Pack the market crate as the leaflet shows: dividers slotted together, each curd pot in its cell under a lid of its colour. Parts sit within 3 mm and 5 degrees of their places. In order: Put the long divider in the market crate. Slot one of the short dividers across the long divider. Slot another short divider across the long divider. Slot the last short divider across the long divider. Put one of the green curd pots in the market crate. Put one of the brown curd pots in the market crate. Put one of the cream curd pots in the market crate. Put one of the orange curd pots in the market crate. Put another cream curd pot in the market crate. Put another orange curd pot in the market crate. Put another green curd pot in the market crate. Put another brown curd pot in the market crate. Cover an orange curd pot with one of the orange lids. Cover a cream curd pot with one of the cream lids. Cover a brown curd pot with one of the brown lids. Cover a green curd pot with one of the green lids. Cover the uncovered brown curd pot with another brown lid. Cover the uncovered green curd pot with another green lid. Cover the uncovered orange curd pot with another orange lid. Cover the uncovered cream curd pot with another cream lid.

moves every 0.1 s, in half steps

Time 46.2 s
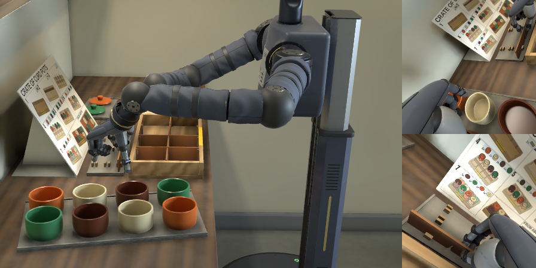C521 R440678674500600500400500498000t514540624i523555625m506555625r490540563l479539557e491645750 L444652584500600500583500444066t515509624i515398625m507457574r490460566l479461560e541605560

R500484500
R500474500r500500497l500500498
R500468502r500501497l500500498
R500454502
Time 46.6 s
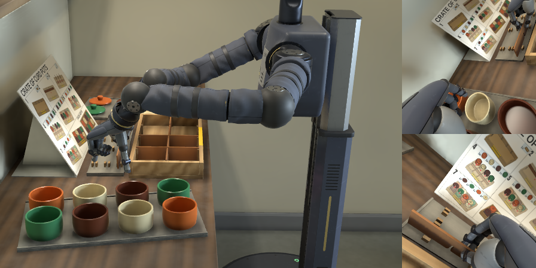C521 R440673674500600500400500497000t515540624i524555626m506555625r490540560l479540554e490643750 L444652584500600500583500444066t515509624i515398625m507457574r490460566l479461560e541605560

R500432500r500501497l500501498
R504412502502498500500e480454497
R510402507502494500500e478446505
R523418517500486500500t501513496r500501499l500501498e480446533
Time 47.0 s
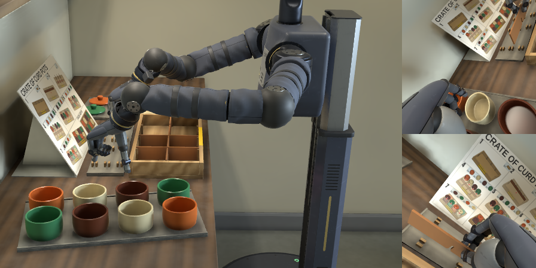C521 R441656674499600500400499496000t515540624i524555626m506555625r490541557l478541552e486634749 L444652584500600500583500444066t515509624i515398625m507457574r490460566l479461560e541605560

R542452530500474500500e486454565
R554482539500464500500e495470580
R556498541500462498500i499493497r500501499
R552502541500462498500
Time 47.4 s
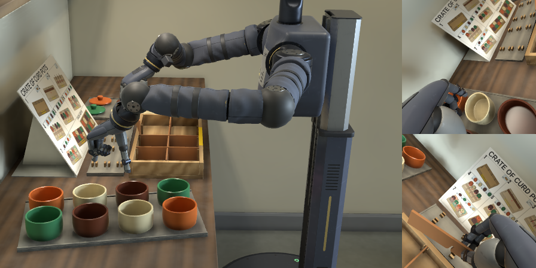C521 R451649682499600500404499473000t514540625i524555626m506555626r490542556l478542551e485628764 L445652584500600500583500444066t515509624i515398625m507457574r490460566l479461560e541605560

R548502539500462498500
R546500539500462498500
R542500538500462498500
R538500538500462500500e527520558
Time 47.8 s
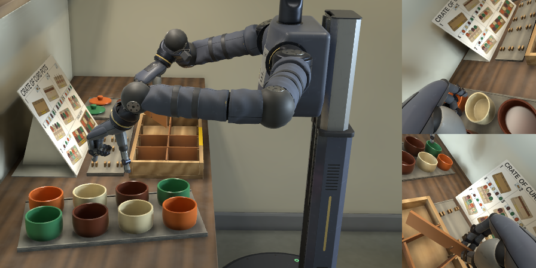C521 R461649690499600500416499446000t514540625i524554625m506555626r490543556l478542551e489630778 L444652584500600500583500444066t515509624i515398625m507457574r490460566l479461560e541605560

R534502538500462500500e527516554
R530502536500462498500
R526500536500462498500
R522500535500462500500
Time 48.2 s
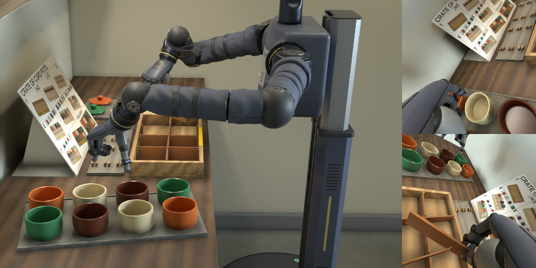C521 R468649698499600500434500424000t514540625i524554625m506555626r490543556l478542551e495632790 L444652584500600500583500444066t515509624i515398625m507457574r490460566l479461560e541605560

R518500535500462500500
R514500535500462498500
R508500535500464498500
R504500534500464500500
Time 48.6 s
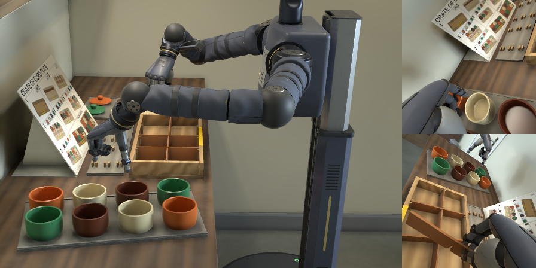C521 R471649705500600500458500409000t514540625i524554625m506555626r490543556l478542551e500632798 L445652584500600500583500444066t515509624i515398625m507457574r490460566l479461560e541605560

R502500534500462500500
R498500534500462498500
R494502534500462498500
R492518530500466500500
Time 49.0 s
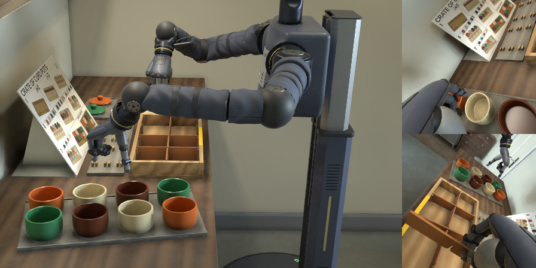C521 R471649713500600500486500401000t514540625i524554625m506555626r490543556l478542551e504632803 L445652584500600500583500444066t515509624i515398625m507457574r490460566l479461560e541605560

R493542526500470500500
R495554518500480500500
R498546508
R502530502502498500500
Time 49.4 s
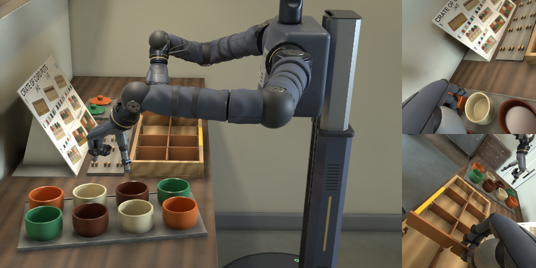C521 R470659717500600500501500400000t514540625i524554625m506555626r490543556l478542551e507636804 L444652584500600500583500444066t515509624i515398625m507457574r490460566l479461560e541605560

hold
hold
hold
hold
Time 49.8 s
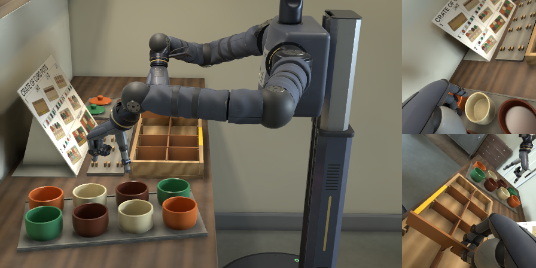C521 R470661717500600500501500400000t514540625i524554625m506555626r490543556l478542551e507636804 L444652584500600500583500444066t515509624i515398625m507457574r490460566l479461560e541605560

R500506500496502500500
R500512502494504498500
R500520502496504496500
R498524500498502494500
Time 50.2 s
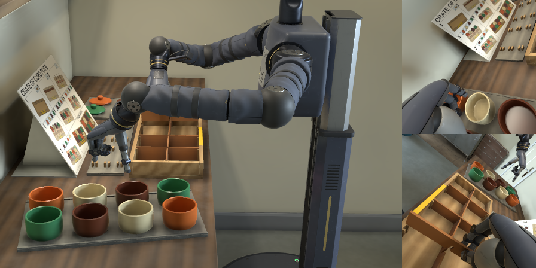C521 R470664717502600497499498400000t514540625i524554625m506555626r490543556l478542551e509638805 L445652584500600500583500444066t515509624i515398625m507457574r490460566l479461560e541605560

R498524500
R500518500
R498512500
R496506502
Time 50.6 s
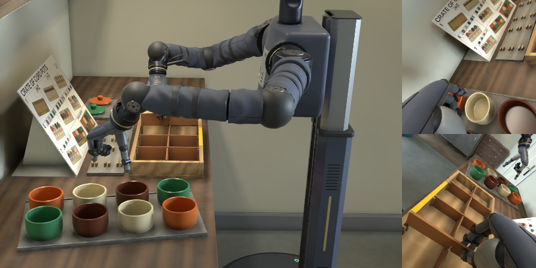C521 R470667717504600497499497400000t514540625i524554625m506555626r490543556l478542551e509640804 L445652584500600500583500444066t515509624i515398625m507457574r490460566l479461560e541605560

R498504500
R500508500500500502500
R502514500500500506500
R504514500500500506500
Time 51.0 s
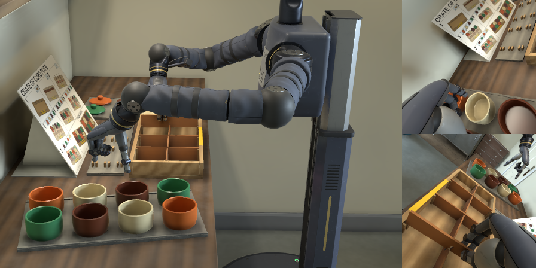C521 R470669717501600497499497400000t514540625i524554625m506555626r490543556l478542551e510640805 L445652584500600500583500444066t515509624i515398625m507457574r490460566l479461560e541605560

R502510500500500504500
hold
hold
hold
R500510502
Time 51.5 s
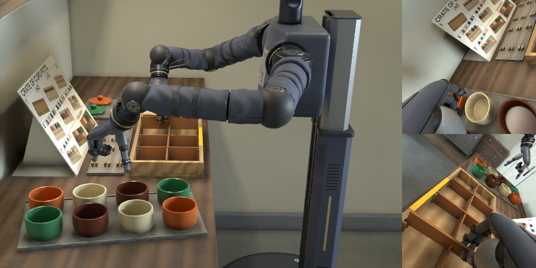C521 R470670717500600497499497400000t514540625i524554625m506555626r490543556l478542551e511641805 L445652584500600500583500444066t515509624i515398625m507457574r490460566l479461560e541605560

R500520502
R500526500
R500526500
R500522500
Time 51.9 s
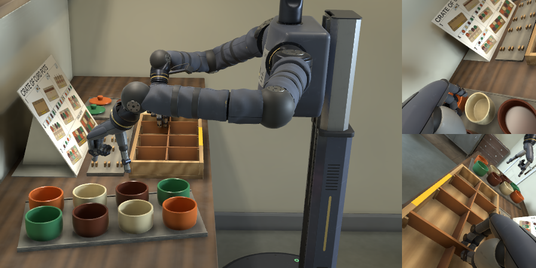C521 R470676717500600497499497400000t514540625i524554625m506555626r490543556l478542551e512643805 L445652584500600500583500444066t515509624i515398625m507457574r490460566l479461560e541605560

R500514500
R500506500
R500502500
hold
R500502500
Rt501510496i498495498m500495497
Rt500503499i499498499m500498499
Rt500499500i500501500m500501500
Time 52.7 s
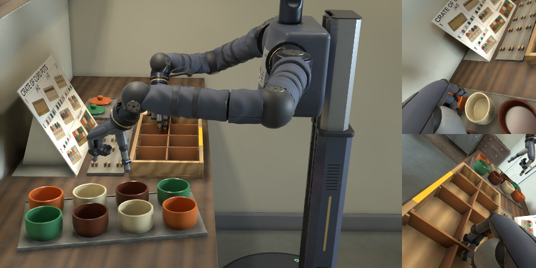C521 R470677717500600497499497400000t514539625i524555625m506555625r490543556l478542551e513644805 L445652584500600500583500444066t515509624i515398625m507457574r490460566l479461560e541605560

Rt500498500i501502500m500502500
Rt500497500i501503500m500504500
Rt500496500i500504500m500504500
Rt500494500i500505500m500505500r500500503l500499504
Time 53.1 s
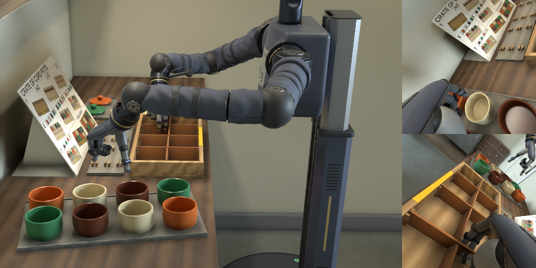C521 R470678717500600497499497400008t514536625i524558625m506559625r490543556l478542551e513644805 L444652584500600500583500444066t515509624i515398625m507457574r490460566l479461560e541605560

Rt501495500m500503500r500499503l500499503
Rt501497500i500502500r500498507l501498506
Rr500499503l501499502
R500496500l501498503 L498500500
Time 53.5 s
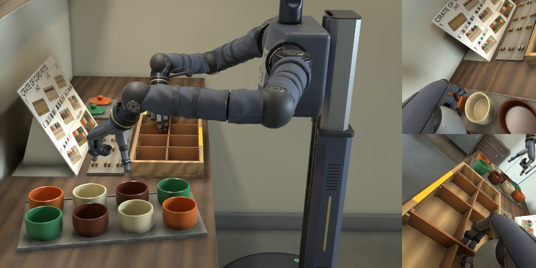C521 R470678717500600497499497400014t515532625i524561625m506562625r490541562l479540556e513644805 L444652584500600500583500444066t515509624i515398625m507457574r490460566l479461560e541605560

R500484500r500500502l501499503 L490504493500496500500
R500466502r500500503 L479510485500490500500
R498442506500504500500r500500502 L462518472500484500500
R495422516500508500500r500500502 L442526459500476500500
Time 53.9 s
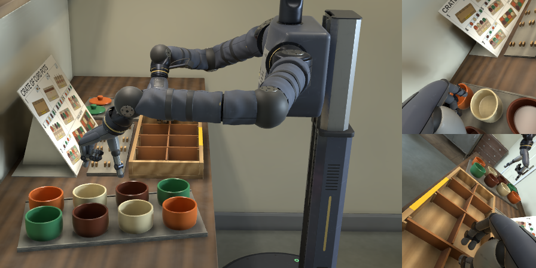C521 R470668718500600497497497400015t515532625i524561625m506562625r490541564l479539559e511641805 L438655579500600500587500452066t515509624i515398625m507457574r490460566l479461560e538606561

R488418539500518500500l500501501e502454528 L431532450500470500500
R481426561500528500500 L425534446500468500500
R476444575500536498500r500499501 L423532446498468502500
R473464581500538498500 L423532448498468502500
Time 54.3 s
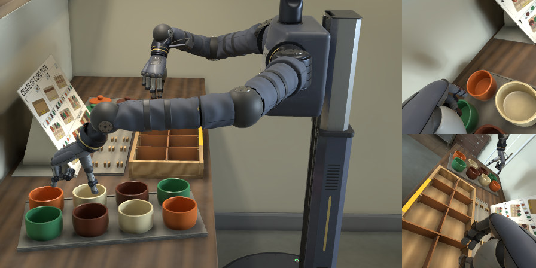C521 R465654731500600497475497403015t515532625i524561625m506562625r490540566l479539560e515632813 L422662567501600501596500473066t515509624i515398625m507457574r490460566l479461560e524608567

R473480581500538498500 L427532450498470502500
R473490581500538500500 L435528452498472502500
R473496581502538500500 L452522465498480500500
R473498581502540500500 L471512478498488500500
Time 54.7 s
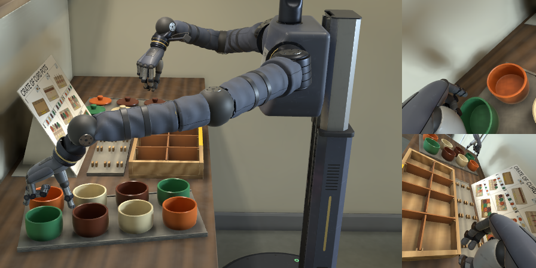C521 R459652749499600498448498415015t515532625i524561625m506562625r490540566l479539560e525627822 L410668559501600501600499490066t515509624i515398625m507457574r490460566l479461560e509611578

R475498581500540498500 L487504489498494502500
R475498581500538500500
R473500581502538500500
R473500581502538500500 L500500500
